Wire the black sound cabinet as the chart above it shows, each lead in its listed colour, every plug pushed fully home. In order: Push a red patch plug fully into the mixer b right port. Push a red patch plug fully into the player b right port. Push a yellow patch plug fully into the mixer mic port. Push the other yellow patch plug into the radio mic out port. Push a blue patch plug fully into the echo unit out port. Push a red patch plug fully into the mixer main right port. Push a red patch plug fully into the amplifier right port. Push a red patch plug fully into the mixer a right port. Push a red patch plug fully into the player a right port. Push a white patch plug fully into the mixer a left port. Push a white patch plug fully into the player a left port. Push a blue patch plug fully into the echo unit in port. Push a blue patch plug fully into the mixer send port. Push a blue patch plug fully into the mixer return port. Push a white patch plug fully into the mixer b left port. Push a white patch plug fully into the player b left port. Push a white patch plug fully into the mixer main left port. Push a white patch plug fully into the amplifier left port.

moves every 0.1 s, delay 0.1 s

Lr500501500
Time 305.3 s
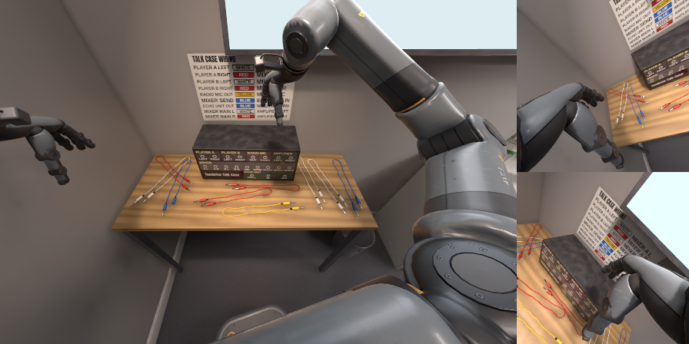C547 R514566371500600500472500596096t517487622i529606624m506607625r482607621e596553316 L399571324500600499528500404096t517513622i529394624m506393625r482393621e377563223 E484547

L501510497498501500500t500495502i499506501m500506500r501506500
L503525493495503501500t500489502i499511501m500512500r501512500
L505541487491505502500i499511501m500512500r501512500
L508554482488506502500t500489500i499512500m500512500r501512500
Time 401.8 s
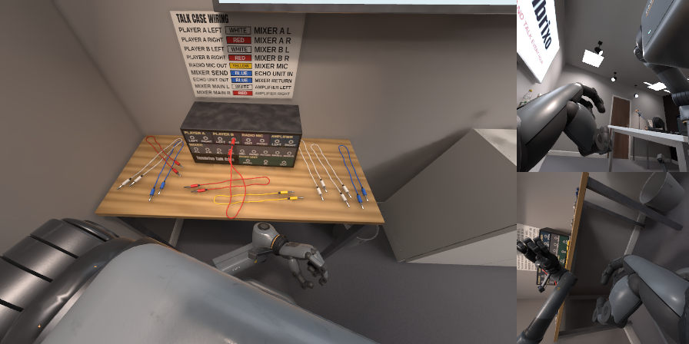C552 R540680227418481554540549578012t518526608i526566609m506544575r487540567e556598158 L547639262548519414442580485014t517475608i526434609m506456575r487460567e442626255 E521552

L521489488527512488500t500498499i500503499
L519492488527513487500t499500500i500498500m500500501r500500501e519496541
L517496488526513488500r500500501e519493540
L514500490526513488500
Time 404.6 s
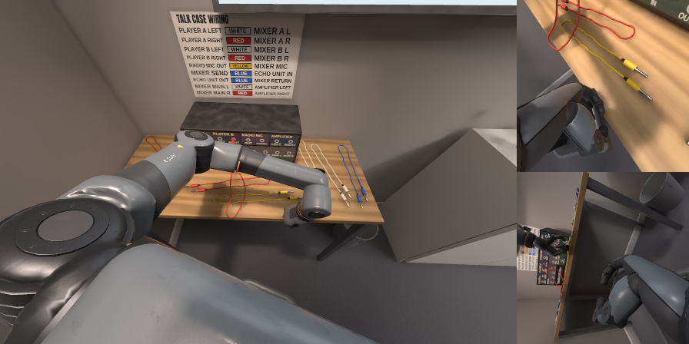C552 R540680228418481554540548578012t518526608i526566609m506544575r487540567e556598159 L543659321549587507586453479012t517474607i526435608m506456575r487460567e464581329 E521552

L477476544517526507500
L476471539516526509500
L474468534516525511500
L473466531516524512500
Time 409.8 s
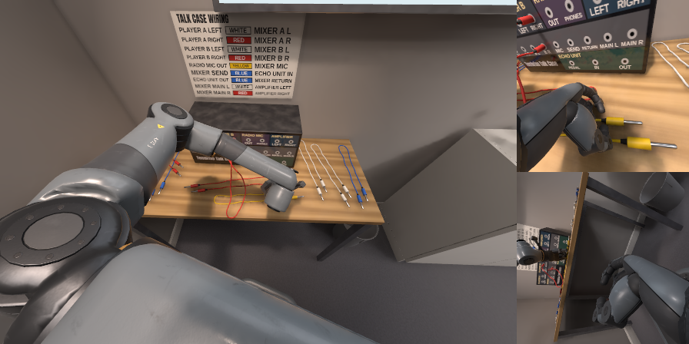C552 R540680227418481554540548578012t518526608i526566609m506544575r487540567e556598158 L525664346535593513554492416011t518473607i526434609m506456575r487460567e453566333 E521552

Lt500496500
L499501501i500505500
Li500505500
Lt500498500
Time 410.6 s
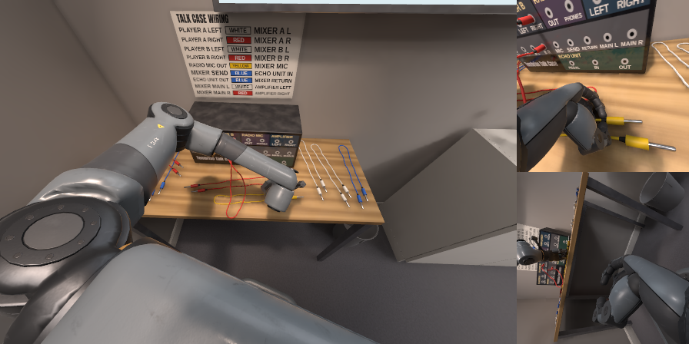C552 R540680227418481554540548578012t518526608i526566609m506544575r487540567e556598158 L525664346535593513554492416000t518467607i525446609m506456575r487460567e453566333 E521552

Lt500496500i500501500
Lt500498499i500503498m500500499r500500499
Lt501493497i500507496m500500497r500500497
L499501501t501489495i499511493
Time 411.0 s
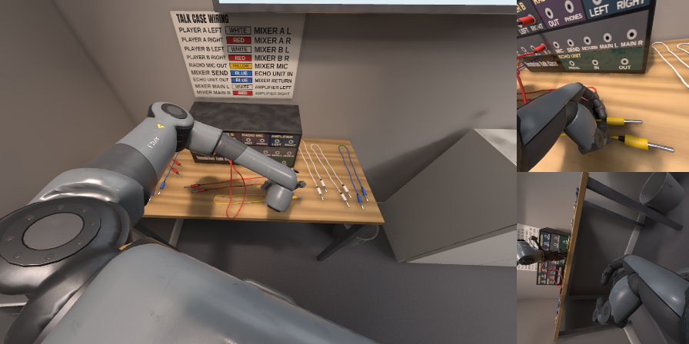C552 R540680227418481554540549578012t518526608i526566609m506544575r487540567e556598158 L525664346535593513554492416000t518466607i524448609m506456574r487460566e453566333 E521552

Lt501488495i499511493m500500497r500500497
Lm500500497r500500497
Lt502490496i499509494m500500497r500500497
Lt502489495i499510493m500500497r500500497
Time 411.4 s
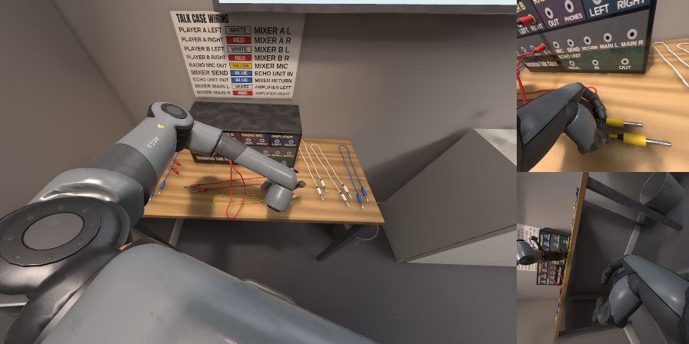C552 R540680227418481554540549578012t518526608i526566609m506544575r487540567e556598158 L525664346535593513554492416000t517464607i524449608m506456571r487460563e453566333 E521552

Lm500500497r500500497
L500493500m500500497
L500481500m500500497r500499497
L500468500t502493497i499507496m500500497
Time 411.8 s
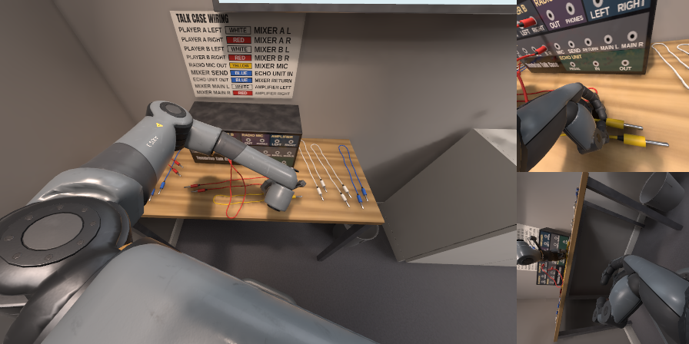C552 R540680227418481554540549578012t518526608i526566609m506544575r487540567e556598157 L525662346535593513554492416000t516464607i524450608m506456567r487460559e453565333 E521552

L498457500t502496499i500504498m500500497
L496449501t502497499m500499499r500499500
L494446501m500500501r500499501
L493444501m500500503r500500502
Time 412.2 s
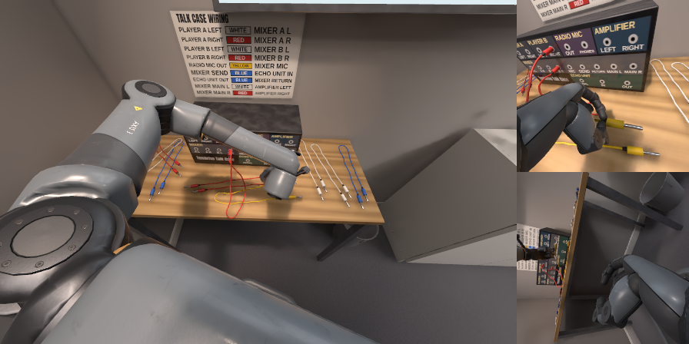C552 R540680227418481554540549578012t518526608i526566609m506544575r487540567e556598158 L523640346535593514554492416000t516465607i524449609m506455565r487458558e445551333 E521552

L493443501m500501503r500500503
L492443502498500500500m500500503r500501503
L492444502496501499500
L492445501494499499500m500500502
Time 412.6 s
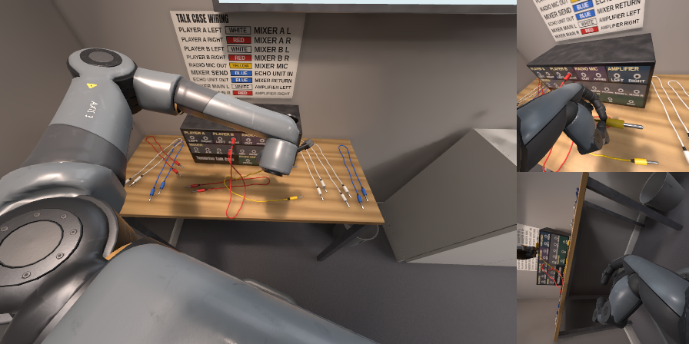C552 R540680227418481554540549578012t518526608i526566609m506544575r487540567e556598158 L520618347535593512553491416000t516465607i524449609m506456568r487459561e438540331 E521552

L491444501492495499500r500500501
L490444501491489499500
L489444501492483499500e492478490
L487444500492479498500e495478490
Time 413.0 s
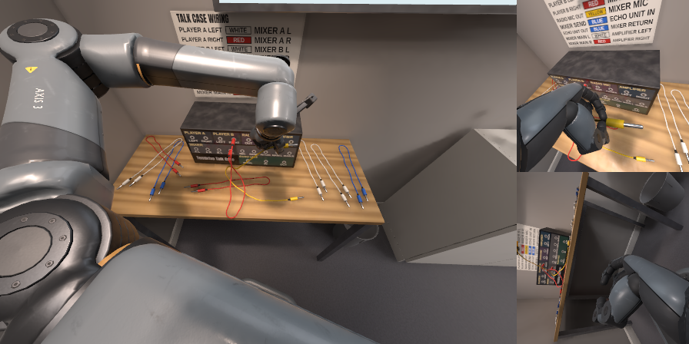C552 R540680227418481554540548578012t518526608i526566609m506544575r487540567e556598158 L516594347536593506562481424000t516465607i524449609m506456569r487459562e429530325 E521552

L484445500492477497500
L476459505492477497500
L465482512492477496500
L461508518493477495500
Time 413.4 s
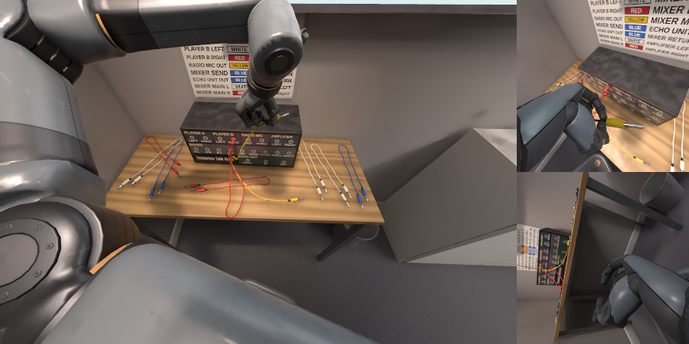C552 R540680227418481554540548578012t518526608i526566609m506544575r487540567e556598158 L505575349538592509584469455000t516465607i524449609m506456569r487459562e422523319 E521552

L464530520493477495500
L468543518494477495500
L471547512495478495500m500500499r500500499
L475548501496478495500
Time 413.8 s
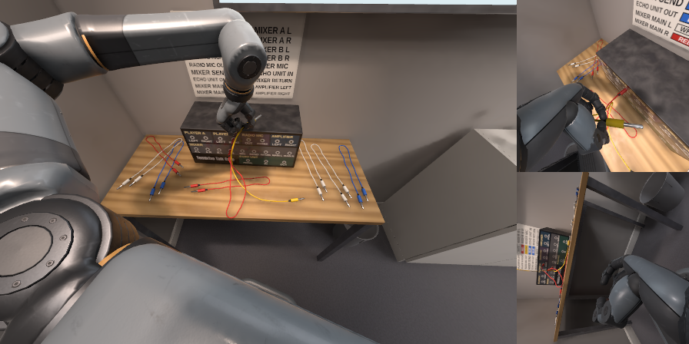C552 R540680227418481554540549578012t518526608i526566609m506544575r487540567e556598157 L493588356541590513591461485000t516465607i524449609m506456569r487459562e415528316 E521552

L480548487496477494500
L487549483497477494500
L494553489499478497500e503512506
L500555498499478499500m500500501r500500501
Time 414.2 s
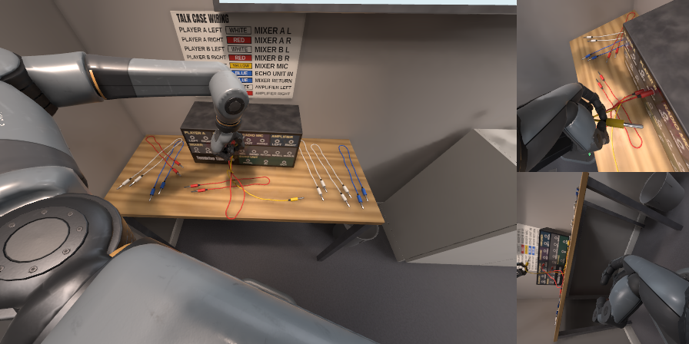C552 R541680227418481554540548578012t518526608i526566609m506544575r487540567e557598158 L485613352542587525586453521000t516465607i524449609m506456569r487459561e411536315 E521552

L502553505500479500500
L501549507500483500500
L500542508500489500500
L500534508500494500500
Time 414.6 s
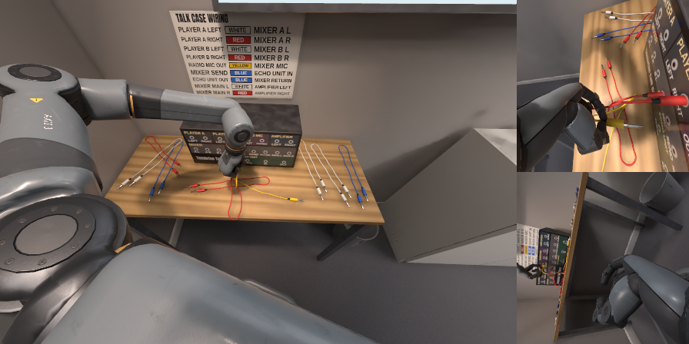C552 R540680227418481554540549578012t518526608i526566609m506544575r487540567e556598157 L485632354535588533578453541000t516465607i524449609m506456569r487459562e415542320 E521552

L500526507
L500517505
hold
L500501500
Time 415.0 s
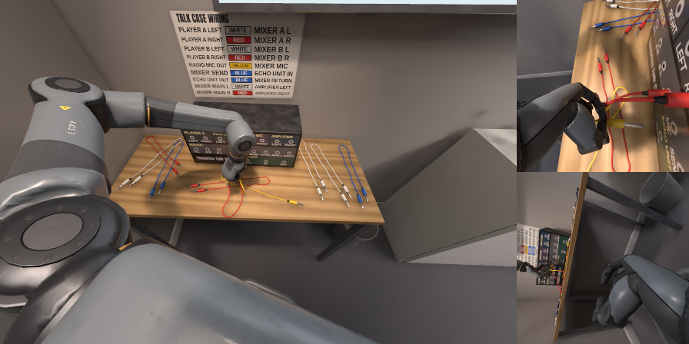C552 R540680227418481554540549578012t518526608i526566609m506544575r487540567e556598157 L485642356534588534577453543000t516465607i524449609m506456569r487459562e419548323 E521552

Lm500500499r500500499
Lm500500498r500500498
hold
L500499502
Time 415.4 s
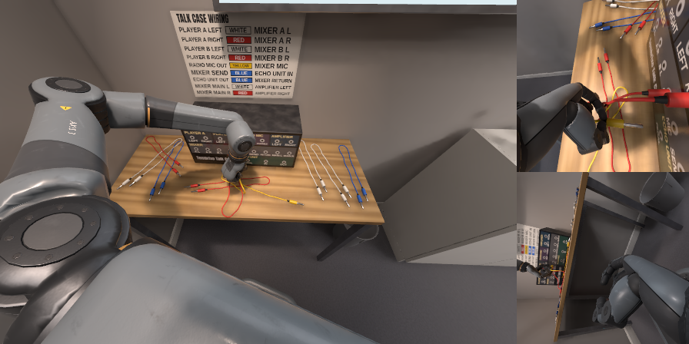C552 R540680227418481554540549578012t518526608i526566609m506544575r487540567e556598158 L485642356534588535577453543000t516465607i524449609m506456568r487459561e419549323 E521552

L500498506499499499500
L501496510498498499500
L501496512498498500500
L501496513498498500500
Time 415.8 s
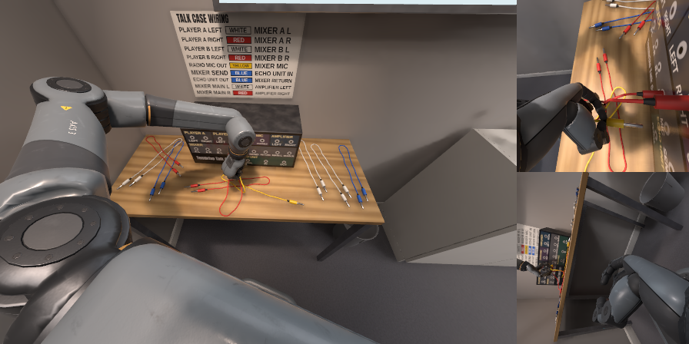C552 R540680227418481554540548578012t518526608i526566609m506544575r487540567e556598158 L486641359534588534576453546000t516465607i524449609m506456568r487459560e420549324 E521552

L500497512
L500497510499500500500
L500498509
L500499509
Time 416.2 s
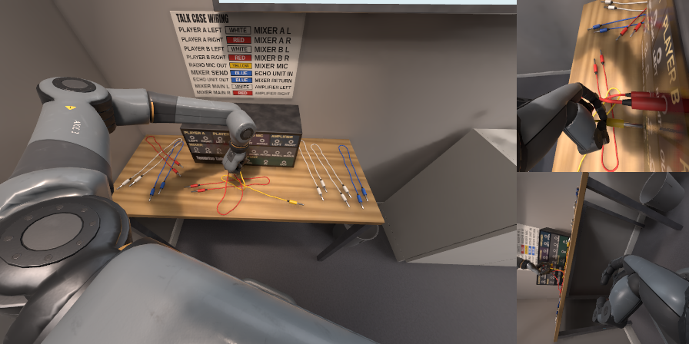C552 R540680227418481554540549578012t518526608i526566609m506544575r487540567e556598158 L486639365533589532575455548000t516465607i524449609m506456568r487459560e421549325 E521552

L500500508
L500500507501500500500
L500499505502499500500
L500499503502499500500m500500501r500500501
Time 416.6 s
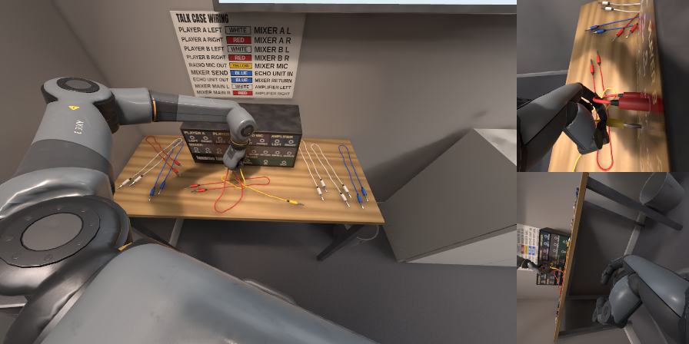C552 R540680227418481554540549578012t518526608i526566609m506544575r487540567e556598158 L485639367533588533575454548000t516465607i524449609m506456568r487459560e422549325 E521552

hold
hold
hold
L500500503m500500499r500500499
L500500507
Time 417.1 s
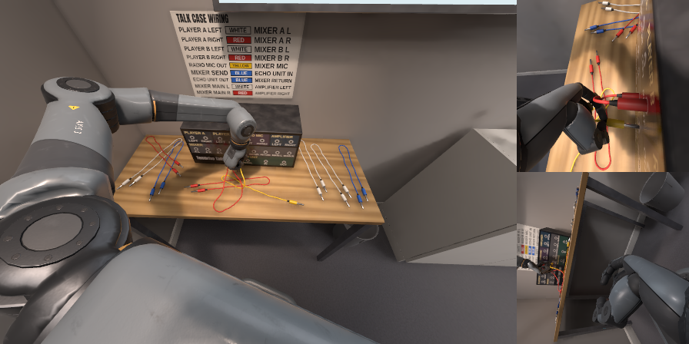C552 R540680227418481554540549578012t518526608i526566609m506544575r487540567e556598158 L486639368533588534575454547000t516465607i524449609m506456568r487459561e422549325 E521552

L501500509
L500499510
L500499511
L500500512m500500501r500500501
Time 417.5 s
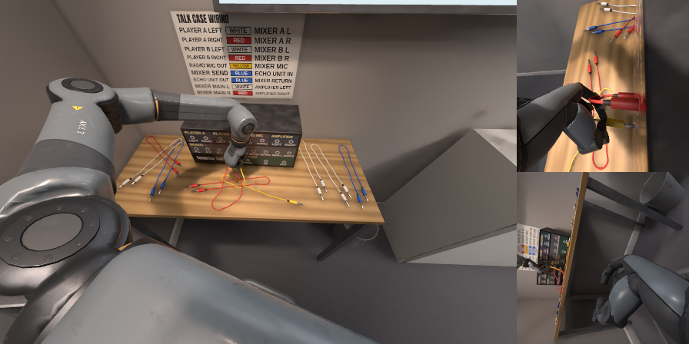C552 R540680228418481554540548578012t518526608i526566609m506544575r487540567e556598158 L486639371533588534575454548000t516465607i524449609m506456568r487459560e423550327 E521552

L500500512
L500500511m500500502
L501499512t503495498r500500501
L501499512501500500500i499507496
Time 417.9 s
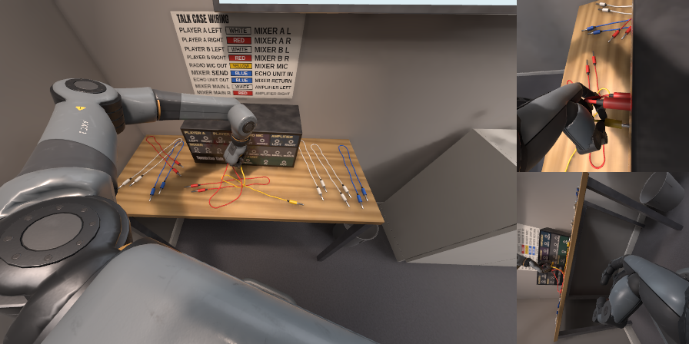C552 R540680228418481554540548578012t518526608i526566609m506544575r487540567e556598158 L486639373532588534575454548000t513464607i524447610m506456569r487459561e424551327 E521552

L500500512t505495498m500500499
L500500511i499509495r500500499
L500500511
L500500512t505494498i499511494m500500499
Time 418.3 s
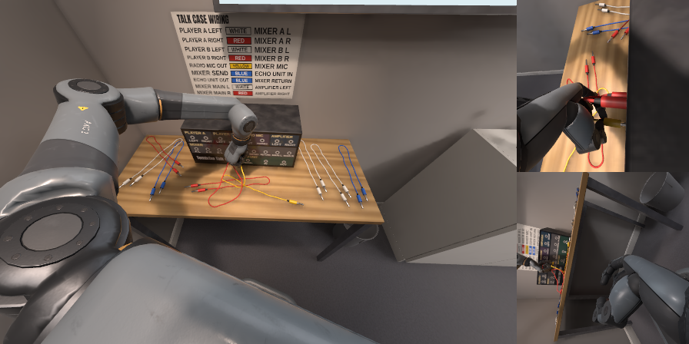C552 R540680228418481554540548578012t518526608i526566609m506544575r487540567e556598159 L486639374532588534575454548000t513462606i524446610m506456569r487459561e425551328 E521552

hold
L500500512501500499500t506493497i499512493m500499498r500499498
L500500512
L500500511501500500500t506492496i499514491m500499498r500499498
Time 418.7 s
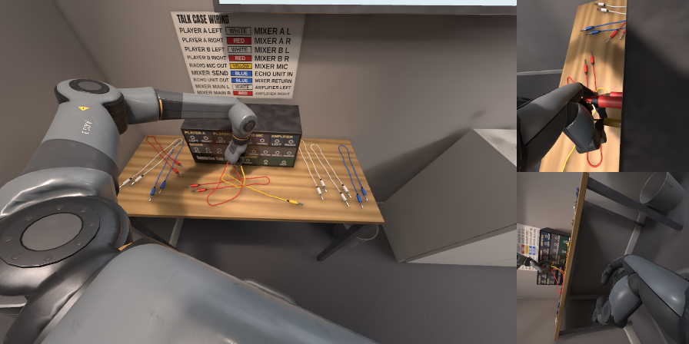C552 R540680228418481554540548578012t518526608i526566609m506544575r487540567e556598158 L486639375532588535575454548000t512462607i524446611m506456567r487458560e425551328 E521552

L500500510
L500500510501500500500t506491495i499515490m500500498r500500499
L500500511
L500499511501500499500
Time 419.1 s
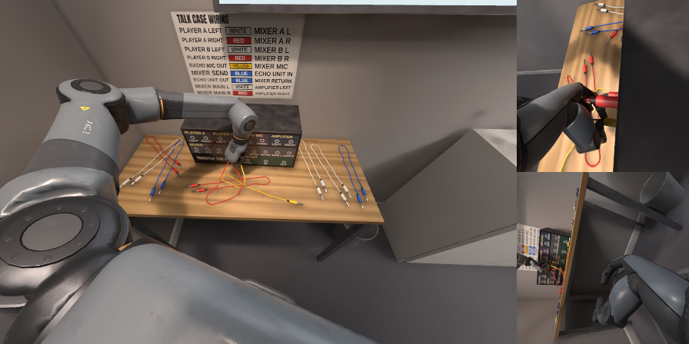C552 R540680228418481554540548578012t518526608i526566609m506544575r487540567e556598159 L486639376532588535575454548000t512462607i524446611m506455565r487458558e425551328 E521552

L500499511m500500499r500499499
L500499510501500500500
hold
hold
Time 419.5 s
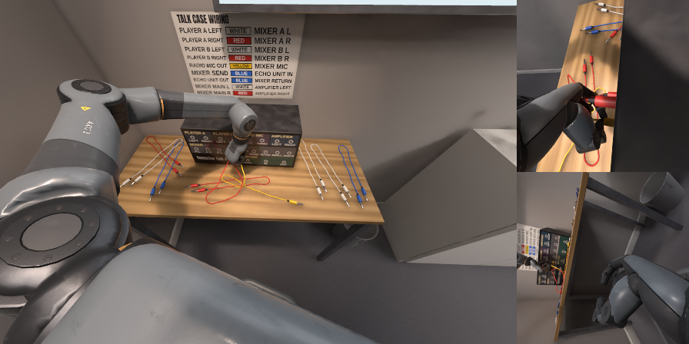C552 R540680228418481554540548578012t518526608i526566609m506544575r487540567e556598159 L486639376531588536574454548000t512462607i524446611m506455564r486457557e426551328 E521552

hold
L500500511
L500500512
L500500512
L500500512
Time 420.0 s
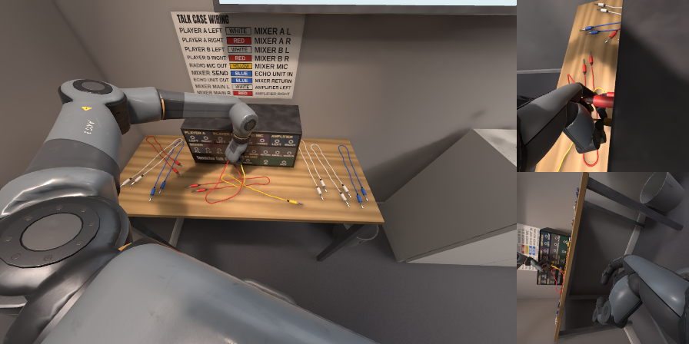C552 R540680228418481554540548578012t518526608i526566609m506544575r487540567e556598159 L486639377531588536574454548000t512462607i524446611m506455564r486457557e426551328 E521552

L500500513
hold
L500500513
L500500514
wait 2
L500500514
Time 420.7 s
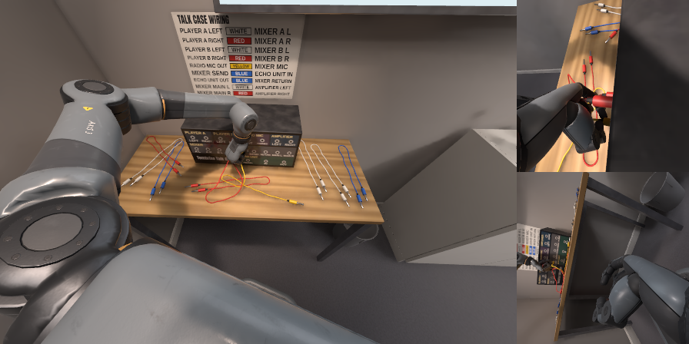C552 R540680228418481554540548578012t518526608i526566609m506544575r487540567e556598159 L486640377531588536574454548000t512461606i524446611m506455564r486457557e426552329 E521552

L500500515
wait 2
L501507500t506493496i499513491
L502511497t505500500i500503495m500501504r500502504
L502510498t503508502i501491498m500500506r500503507
L501507499t502511502i501486500m500502508r500501507
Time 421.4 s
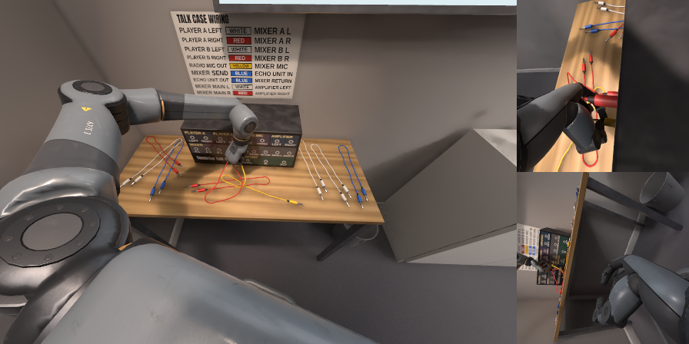C552 R540680227418481554540548578012t518526608i526566609m506544575r487540567e556598158 L487641375532587537574453548000t514463605i524447608m506456566r487458559e426552327 E521552

Lt503512502i501485501m500501507r500500506
L499502500t504510502i501488501m500500505r500500504
L494491494t502504500i501492500m500499504
L489479487t501500500
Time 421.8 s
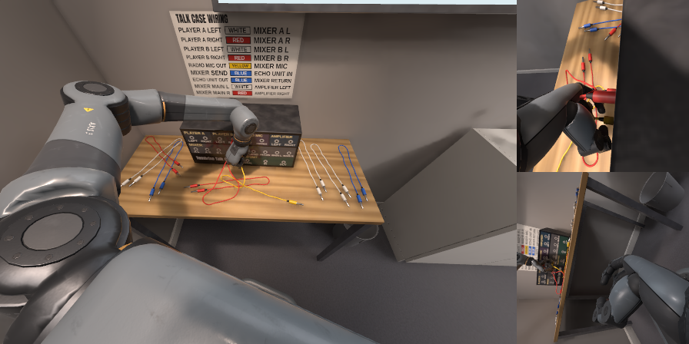C552 R540680227418481554540549578012t518526608i526566609m506544575r487540567e556598158 L487641375532588536575453547014t518475608i526432609m506457574r487459566e425551327 E521552

L487471473500499502500t499498499
L488467461500499506500
L492459462500500508500i500502500m500500499
L498451469499500509500i500504500
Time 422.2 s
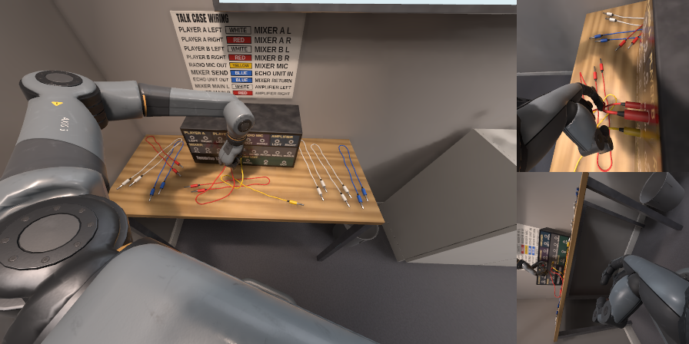C552 R540680227418481554540548578012t518526608i526566609m506544575r487540567e557598158 L482630364528588537576456548015t517474607i526429609m506456576r487460567e419545323 E521552

L507447480499500510500i499505500
L518449487499502510500
L532464487500509509500e531487515
L543482485500517509500
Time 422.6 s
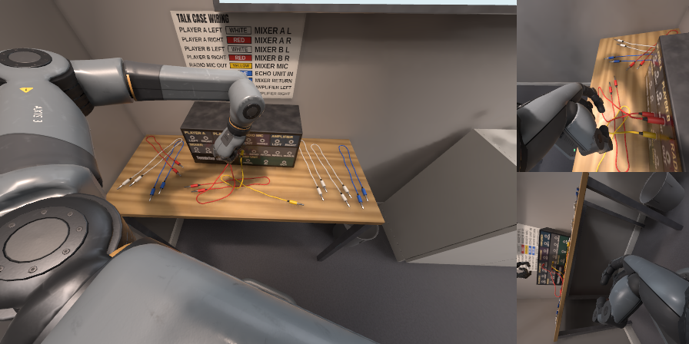C552 R540680227418481554540548578012t518526608i526566609m506544575r487540567e557598158 L484609355517591537582466547013t517474607i526433609m506456575r487460567e420537322 E521552

L547494484501524508500
L546500485502527507500
L543502485503528507500e543493511
L543504484504528507500e545487507
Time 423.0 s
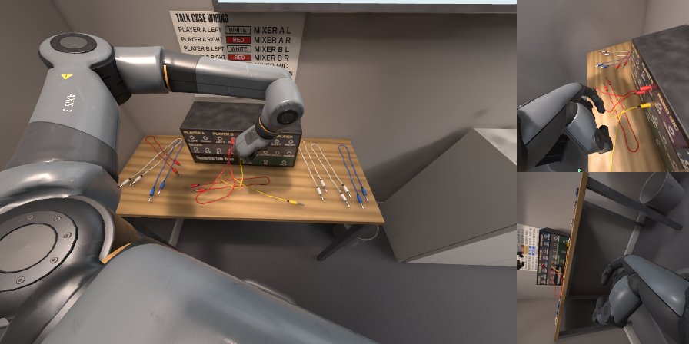C552 R540680227418481554540549578012t518526608i526566609m506544575r487540567e556598157 L502604348517593533596476517012t517474607i526434609m506456575r487460567e436535329 E521552

L544506485504528506500e544490504
L543509485504528505500
L539516487505528505500
L533526489505528504500
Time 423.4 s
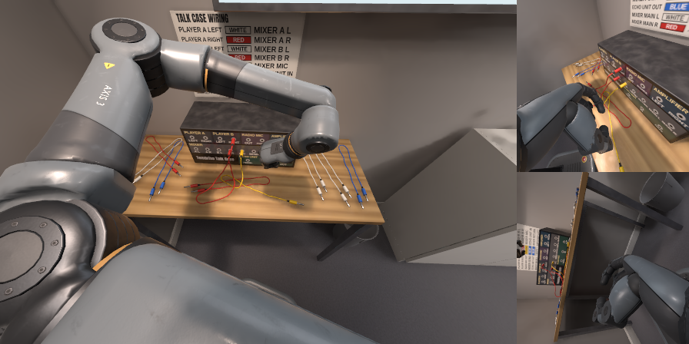C552 R540680227418481554540549578012t518526608i526566609m506544575r487540567e556598158 L521607342522593530596486475012t517474607i526434609m506456575r487460567e455531332 E521552

L523535494504528502500
L513543498502529501500
L505548500501529500500
L500549502500529500500
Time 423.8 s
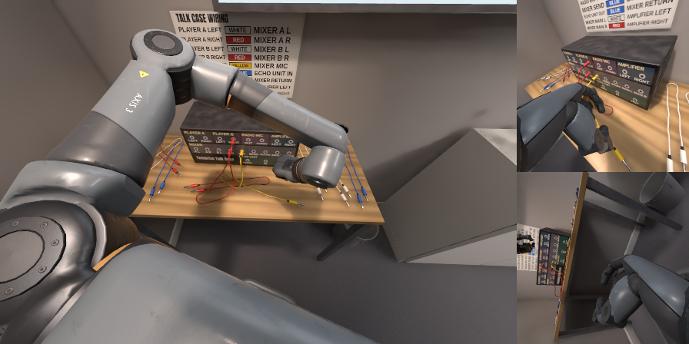C552 R540680227418481554540549578012t518526608i526566609m506544575r487540567e556598158 L533624338530593523573493433012t517474607i526434609m506456575r487460567e464538333 E521552

L499548503500528500500
L499546503500528500500
L499541503500525499500
L498536502500520499500
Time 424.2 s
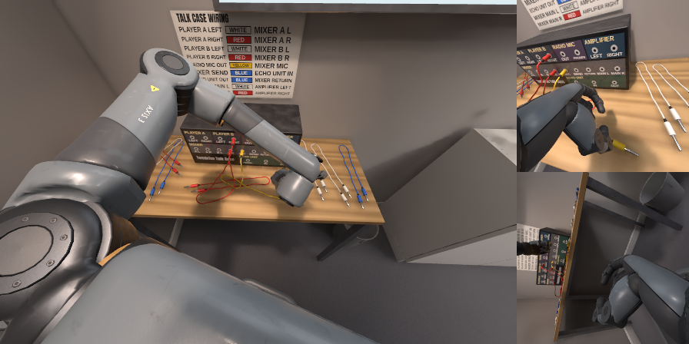C552 R540680227418481554540549578012t518526608i526566609m506544575r487540567e556598157 L534642338536593511544493410012t517474607i526434609m506456575r487460567e462543334 E521552

L498530502500513500500
L499524501500507500500
L499514501
hold
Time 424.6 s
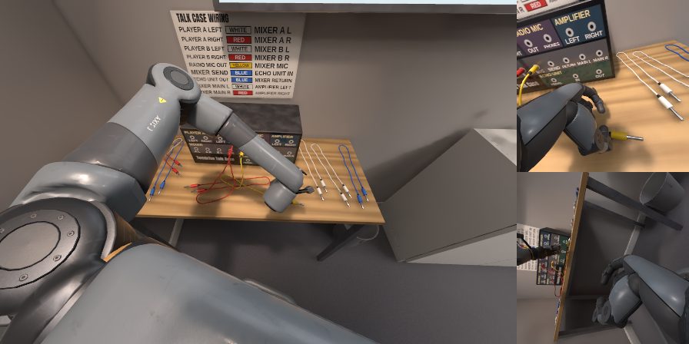C552 R540680227418481554540549578012t518526608i526566609m506544575r487540567e556598157 L534655338538593502523493403012t517474607i526434609m506456575r487460567e461549334 E521552

hold
hold
L500500500
L500501500
L500502499
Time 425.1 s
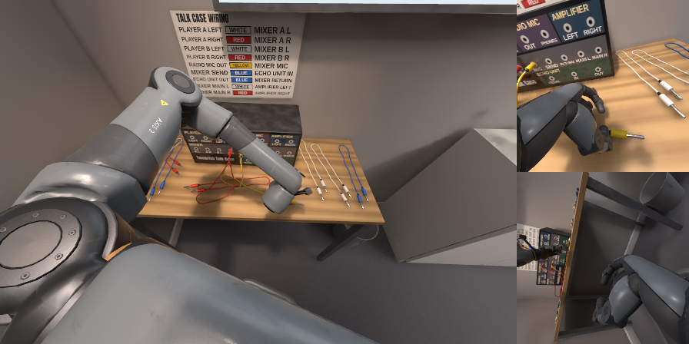C552 R540680227418481554540549578012t518526608i526566609m506544575r487540567e556598157 L533656339538592502523493403012t517474607i526434609m506456575r487460567e461550334 E521552

L501504498
L501505498499501500500
L500505498e504500499
L500505498500501500500e505500500
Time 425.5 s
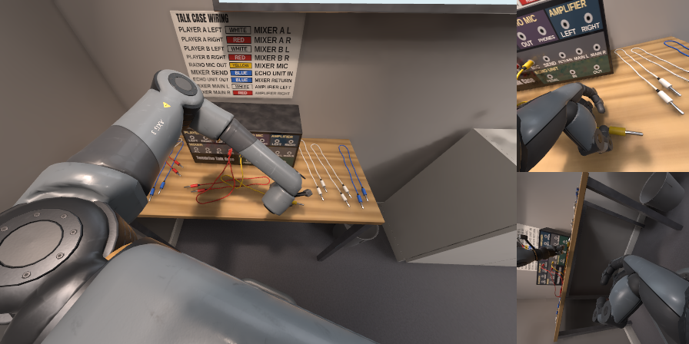C552 R540680227418481554540549578012t518526608i526566609m506544575r487540567e556598157 L534658338538592501522492403012t517474607i526434609m506456575r487460567e462551334 E521552

L501505498e503503500
L501505498
L500505498
L500506499500501501500
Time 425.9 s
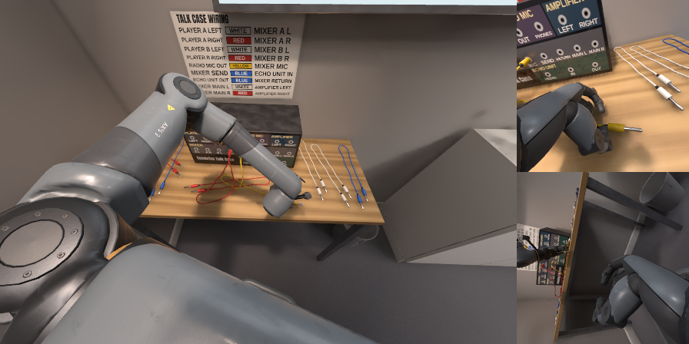C552 R540681227418481554540549578012t518526608i526566609m506544575r487540567e556598158 L534661337538592501522492403012t517474607i526434609m506456575r487460567e463552334 E521552

L500506499
L500506499
L500506500
L500505500
